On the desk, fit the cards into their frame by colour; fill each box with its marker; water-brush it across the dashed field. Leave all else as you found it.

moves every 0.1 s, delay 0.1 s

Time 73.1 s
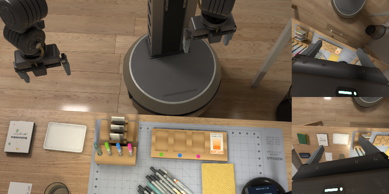C567 R432736368500600500598500519110e404646419 L549727386500600500598500519110e602627408

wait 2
Re499499499 Le499499498
R500501500e499497497 L500501500e499497496
Re498494496 Le498495494
Re498493495 Le497494492
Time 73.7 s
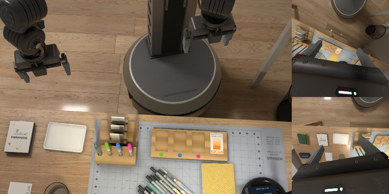C567 R432736368500600500598500519110e404646419 L549727386500600500598500519110e602626407

Re497492494 Le497492491
Re497491493 Le496492490
Re497490493 Le496491490
Re498489493 Le496492489
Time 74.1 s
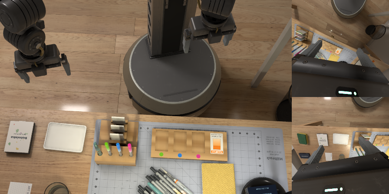C567 R432736368500600500598500519110e403643417 L549727386500600500598500519110e601623404

Re498489492 Le496492490
Re499489493 Le496492490
Re499489493 Le496492491
R500499501e499490494 Le496493492
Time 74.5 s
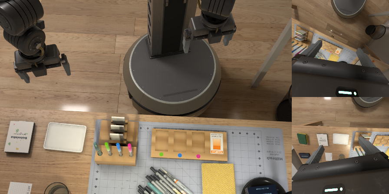C567 R432736368500600500598500519110e402638414 L549727386500600500598500519110e599620400

Re499492495 L500499500e497494494
Re499494496 Le498496495
R501499500
hold
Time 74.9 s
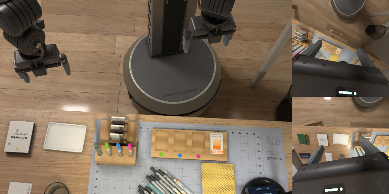C567 R432736368500600500598500519110e402635411 L549727386500600500598500519110e597618397

hold
L501499501
R500499500
hold
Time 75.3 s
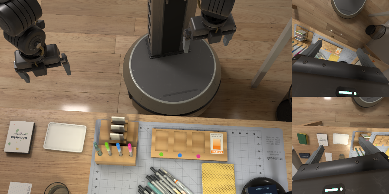C567 R432736368500600500598500519110e402635411 L549727386500600500598500519110e597618397

hold
R509503499496493498460 L503500499500491501500
R518507498491485495460 L506500497499481502500
R531512498484474492460 L510500496499469504500
R538514498479466491460 L513500495499460505500
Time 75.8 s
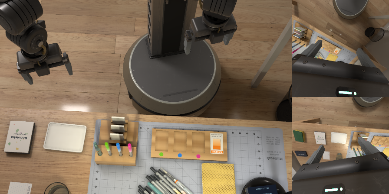C567 R436738367504600493595498531093e398640415 L550727385498600499594502534110e601619396

R541516498475462492472 L515500494500455506500e530506494
R540517497473462495500 L515501494500454506500e529506495
R539518496472462499500 L515501493501453507500e530507497
R536519496471464503500e488583534 L514501494502454507500
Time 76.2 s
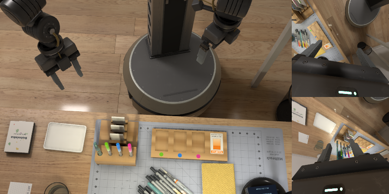C567 R450743366520593470573506568058e391655423 L555727383492600496565508576110e610621394

R534519496470465506500 L516500493503454508500
R531519497469467509500 L516500494504454508500
R528519497468468514500 L515501494504455508500
R526519497468471517500 L514501494505456508500
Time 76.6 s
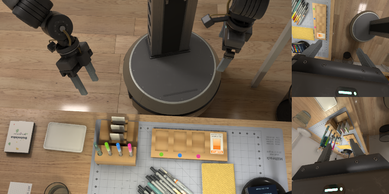C567 R464751364534577447529545584058e391694441 L561728380485599493500507600110e625626393

R523520498470475519500 L513501494505458508500e526508502
R520520497471478520500 L514501495506459509500e526507504
R517519497472481522500 L513500495506461509500
R515520497472483524500 L513500495507461509500
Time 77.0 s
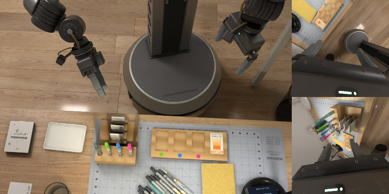C567 R472758363536564433493574567058e401717456 L566728378479597490453499588110e633628394

R515520498472486526500 L513500495507463508500
R513521497473488528500 L513501495508462509500
R511521497473491530500 L513501494508462509500
R509522497473493532500 L513500494509461510500
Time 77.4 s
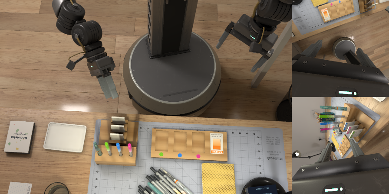C567 R477767362531548418450582529058e433744479 L571728376473595487414482547110e645634396

R508525497473496535500 L514500494510460511500e525510509
R507526497473500538500 L514500494511458512500e526510510
R505528497474503540500 L515501494513457513500e525512511
R503528497476506540500 L515501493513457513500
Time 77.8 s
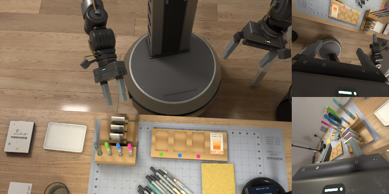C567 R480777361516528405417555502058e459751489 L576728374467593484406466493110e655638400

R501530496477509540500 L515501493514457513500
R500526497481510534500 L515500493515458513500
R499520498486509526500e518509483 L514500494516459514500
R499511500492506516500e503505486 L515500494516459515500
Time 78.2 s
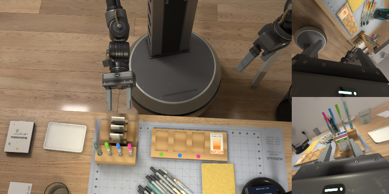C567 R481787360497505400401509504058e473756484 L582728371461590481434458438110e665644404

R499504500 L515500494516459515500
L515500494517460515500e519511515
L514500494518460515500
L515500494519461515500
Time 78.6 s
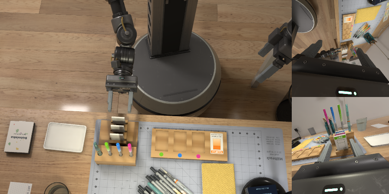C567 R480789360493500400400500507058e472756482 L587728369455587478479466409110e672648409

L514500494520461516500
L512500494517467514500
L510500496513474511500
L506499497507485507500
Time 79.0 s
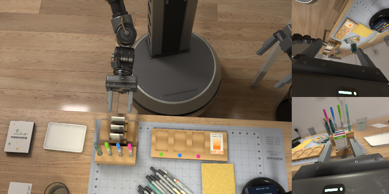C567 R480789359493500400400500507058e472756482 L593729366450583476531491405110e678653414

L502500499
L500500500501499500500
hold
hold
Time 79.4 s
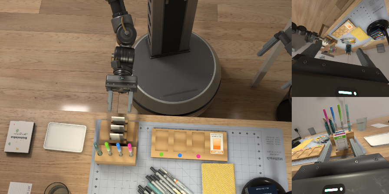C567 R480789360493500400400500507058e472756482 L594728366448582475544500410110e680655416

hold
R500500497
R500500493e494502491
R499500487499500500500e490503484
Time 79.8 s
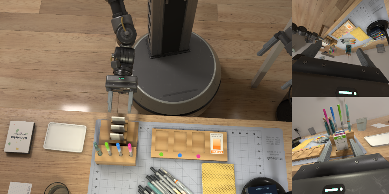C567 R480789358493500400400500507058e471757481 L594728366449582475544500410110e680655416

R498501484e488504480
R498501485499500500500e491503481
R499501489e493502486
R500500494
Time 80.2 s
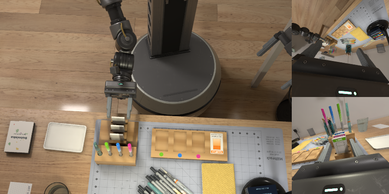C567 R480790353493499400400500507058e468758476 L594728365449582475544500410110e680655416

hold
hold
hold
R500500500500500500482
hold
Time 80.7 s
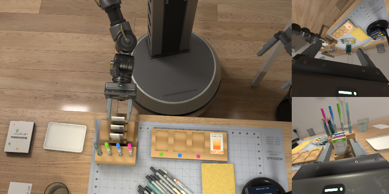C567 R480790352493499400400500507058e467758474 L594728366449582475544500410110e680655416

L500500500
hold
R500496500
R500491500500500500495
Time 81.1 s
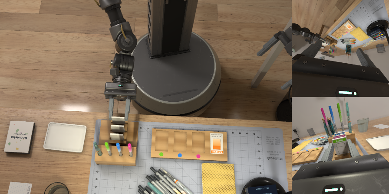C567 R480789352493499400400500507043e467758474 L594728366449582475544500410110e680655416

R504484500501498500500
R512478500504495499500
R522478499508490499500
R532481499513486498500
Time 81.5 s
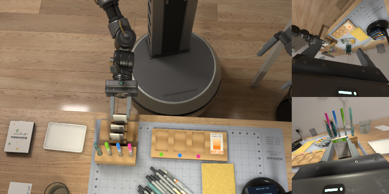C567 R482783352497502400400501503043e464757475 L594728365449582475544500410110e680655416

R537487498516483497500
R535494497517482495500
R531500496518482495500
R528503495519483494500
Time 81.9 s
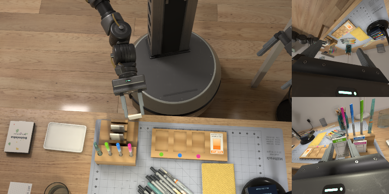C567 R496779351519522404402507482043e455755474 L594728366449582475544500410110e680655416

R527504495520484493500
R527505494521486493500
R527506493522489493500
R526506491523492494500
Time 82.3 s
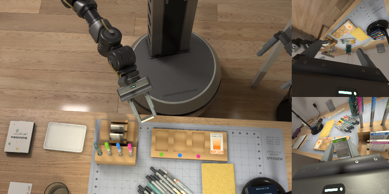C567 R508781348542545421409525467043e441752456 L594728366449582475544500410110e680655416

R523507489524495496500
R521508486525498498500e505495438
R518510485526502501500e515495436
R514510483526504505500e524493434
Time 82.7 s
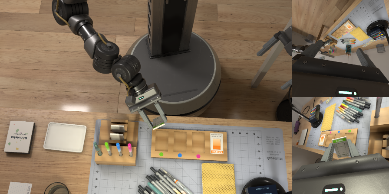C567 R516784344546566440411539474043e442751434 L594728366449582475544500410110e680655416

R510510482524506508500e532490432
R508510481523506511500
R506511483522506513500
R504510484521505514500e543472433
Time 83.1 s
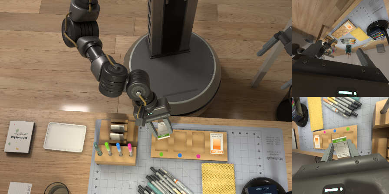C567 R519788336532586460406532493043e455746409 L594728365449582475544500410110e680655416

R501515487521505516500e537465437
R496520491520504517500e532461442
R493523495518504516500e529465455
R492520498514503513500e525474469
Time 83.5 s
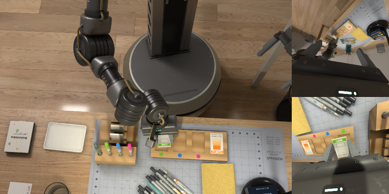C567 R518795332512598483401513505043e467733387 L594729365449582475544500410110e680655416

R494513500509502508500e518484482
R497506501
R499501501501500501500
hold
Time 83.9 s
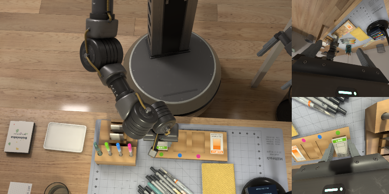C567 R516799332504599491400505507043e472729382 L594729365449582475544500410110e680655416

hold
hold
R501502500
R501504499
R502506500499500500500
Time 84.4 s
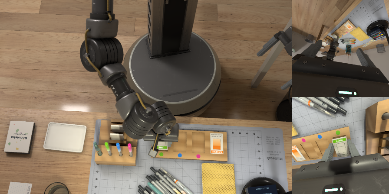C567 R517799332504599491400505507043e472729382 L594728365449582475544500410110e680655416

R502507500
R501506501
hold
R499501501500500502500
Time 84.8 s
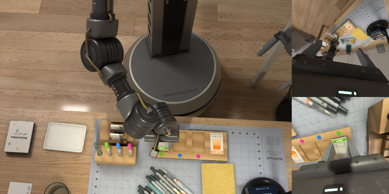C567 R517801332504599490400505507043e472730383 L594728365449582475544500410110e680655416

R499501501500500504500
R500502500501500504500
R500502500503500503500
R500503500504500501500
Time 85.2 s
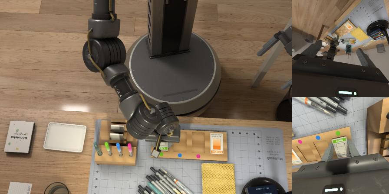C567 R517802332500600492400500507043e475728382 L594728366449582475544500410110e680655416

R500503500503500500500
R500502500502500500500
R500500500
hold
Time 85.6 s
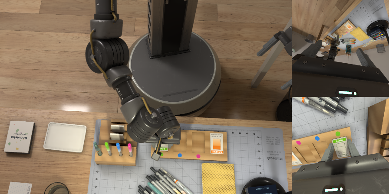C567 R517803332499600495400500507043e477727380 L594728366449582475544500410110e680655416

hold
R500500500500500500515
hold
hold
hold
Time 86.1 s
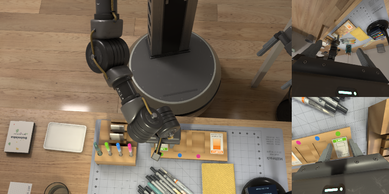C567 R517803332500600495400500507058e477727380 L594728366449582475544500410110e680655416

R499496500
R500489500499500499500e494492494
R499480501496500497500e477485490
R497473507493499493500e458487495
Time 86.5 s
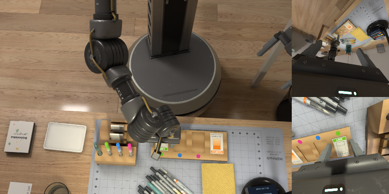C567 R517800332500600494400501507058e476726380 L594728365449582475544500410110e680655416

R494472514489498489500e441495507
R494473519485497485500e431500518
R496480520483496483500e430504528
R497487520482495483500e435509538
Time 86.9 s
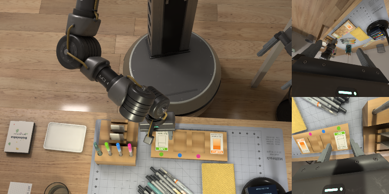C567 R515790337515596478401516503058e456723381 L594729365449582475544500410110e680655416

R498492518481495484500
R497494517479494485500
R494495516478494487500
R491495516477494489500
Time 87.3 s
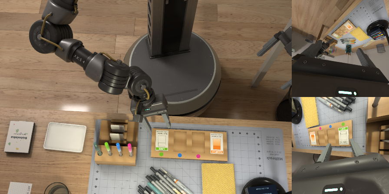C567 R515787345537581454407535487058e429728403 L594729365449582475544500410110e680655416

R488494514476495492500
R484496513475496496500
R480497510474499499500
R476499508474502502500
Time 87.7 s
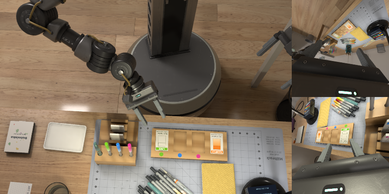C567 R510785350545563437411535472058e421730418 L594728366449582475544500410110e680655416

R473500506474505504500
R470501504475508506500
R469502503477512507500
R468502502478514507500
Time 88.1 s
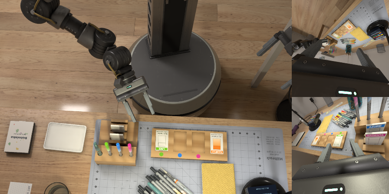C567 R499785352535540415406519470058e421738438 L594728366449582475544500410110e680655416

R468502500479516507500
R468503499480517507500
R470506497481518506500
R471510493482519504500
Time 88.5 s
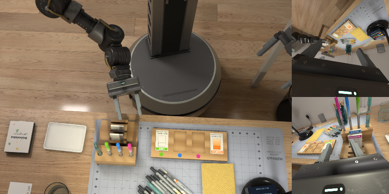C567 R488786352514518403401505487058e431747448 L594728366449582475544500410110e680655416

R475511491484518503500
R481510491487515502500
R488507494492510502500
R494503497496505501500
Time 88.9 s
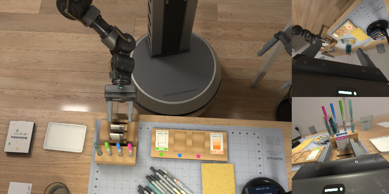C567 R480790349495501400400501505058e443753450 L594728365449582475544500410110e680655416

R497501500
hold
hold
hold
R500500496
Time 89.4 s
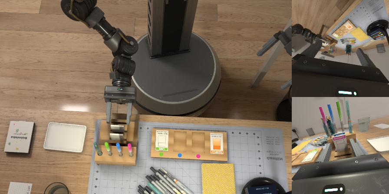C567 R479790349493499400400500507058e447755450 L594728366449582475544500410110e680655416

R500499492
R499499489
R499499489
hold
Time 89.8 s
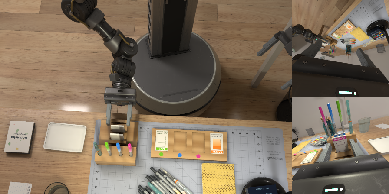C567 R479790347493500400400500507058e447755448 L594728366449582475544500410110e680655416

R500499497501500500500
hold
hold
hold
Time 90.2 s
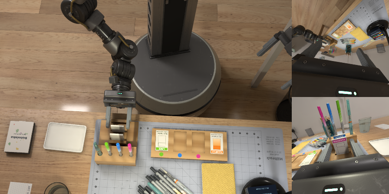C567 R479790345493500400400500507058e447755447 L594728366449582475544500410110e680655416

R500500500500500500482
hold
hold
hold
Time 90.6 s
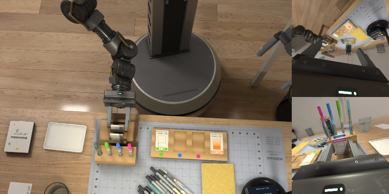C567 R479790345493500400400500507044e447755447 L594728365449582475544500410110e680655416

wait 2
R500497500500500500495
R501491500
R505484500501498500500
R512479500504495500500
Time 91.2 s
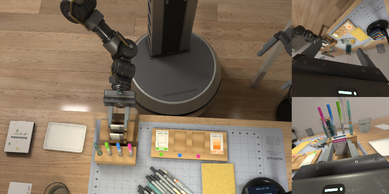C567 R479788345493501400400500507043e446754447 L594728365449582475544500410110e680655416

R522478499508490499500
R533481498513486497500
R542487498516483496500
R545494499517482495500
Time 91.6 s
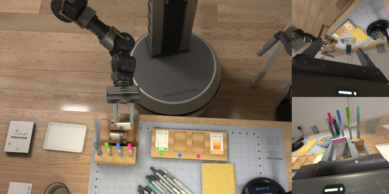C567 R487781344504510401400502496043e438750445 L594728366449582475544500410110e680655416

R546499499517482495500
R546503499518483494500e486485468
R547504498520484493500e492486464
R548505498521486493500e497487462
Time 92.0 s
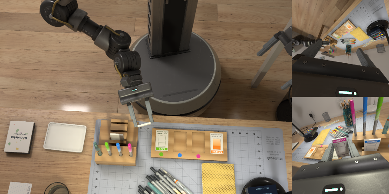C567 R504779343527531409404512475043e432746436 L594728366449582475544500410110e680655416

R548505497522489493500
R548506495524492494500
R548508493525495495500
R546509490526498498500
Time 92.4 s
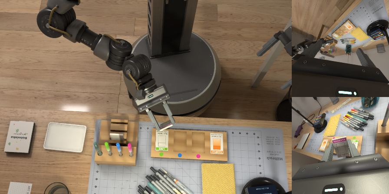C567 R523782342544551426410530467043e433742422 L594728366449582475544500410110e680655416

R542510488526502501500
R538509486525504505500
R533510486524506508500
R529510486523506511500
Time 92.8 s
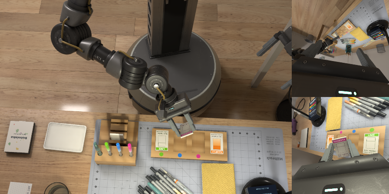C567 R539785337544572446410539480043e449741404 L594728365449582475544500410110e680655416

R525511487522506513500
R522511487521505515500
R514515490520505516500
R505520494519504517500
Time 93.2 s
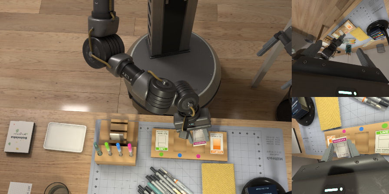C567 R549789331528590466404529497043e476735388 L594728365449582475544500410110e680655416

R497523498517503516500
R493521499513502513500
R493514500508501508500
R496507500504501504500
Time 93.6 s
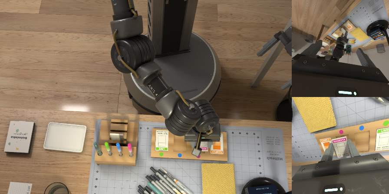C567 R550798330507599489400507506043e499722378 L594729365449582475544500410110e680655416

R498502501
hold
hold
hold
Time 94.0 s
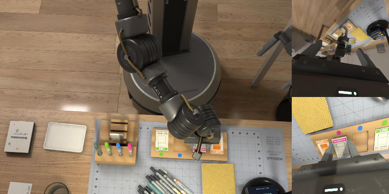C567 R549799330504600491400505507043e500721378 L594728366449582475544500410110e680655416

R500502500
R500504500
R500506500
R500506500
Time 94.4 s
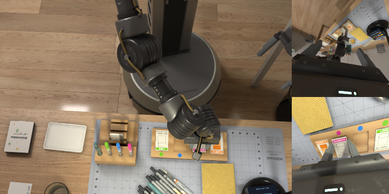C567 R549800330504600491400505507043e500721378 L594728366449582475544500410110e680655416

R499505501
R499503501
R499502501501500502500
R499501501501500504500
